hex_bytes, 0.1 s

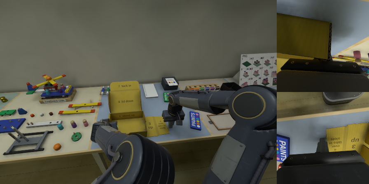R 194 589 423, 2 100 0, -99 2 -10, 0. L -172 587 423, -6 74 67, -99 6 -15, 11. Base. Camera 614, 0 61 79, 100 0 0

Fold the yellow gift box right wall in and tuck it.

800800800800800800FF8800800800800800800EA1800800800
